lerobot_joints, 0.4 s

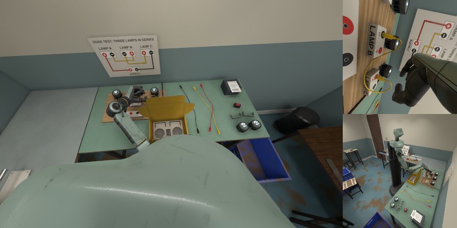R joints -60 16 99 -63 -79 -16, 542 350 123, 62 -67 -41, 73 68 0, 13, tips 22 32 129, 23 78 131, 8 52 84, -13 48 75. Torso joints 591. Base. Camera 94 20 755, 48 15 -86, 31 -95 0
{"j1.pos": -60.4, "j2.pos": 16.2, "j3.pos": 98.8, "j4.pos": -62.8, "j5.pos": -79.4, "j6.pos": -16.5, "grip.pos": 12, "thumb_x.pos": 21.9, "thumb_y.pos": 32.1, "thumb_z.pos": 128.7, "index_x.pos": 23.4, "index_y.pos": 77.8, "index_z.pos": 130.7, "middle_x.pos": 8.2, "middle_y.pos": 51.6, "middle_z.pos": 84.4, "ring_x.pos": -13.5, "ring_y.pos": 48.5, "ring_z.pos": 75.1, "t1.pos": 591.0, "forward.pos": 0.0, "left.pos": 0.0, "turn_left.pos": 0.0}

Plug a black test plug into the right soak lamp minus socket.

{"j1.pos": -60.0, "j2.pos": 17.9, "j3.pos": 102.4, "j4.pos": -59.2, "j5.pos": -82.6, "j6.pos": -19.2, "grip.pos": 11, "thumb_x.pos": 21.8, "thumb_y.pos": 34.1, "thumb_z.pos": 128.7, "index_x.pos": 22.9, "index_y.pos": 77.8, "index_z.pos": 130.3, "middle_x.pos": 8.2, "middle_y.pos": 52.5, "middle_z.pos": 89.4, "ring_x.pos": -13.5, "ring_y.pos": 48.4, "ring_z.pos": 78.6, "t1.pos": 591.0, "forward.pos": 0.0, "left.pos": 0.0, "turn_left.pos": 0.0}
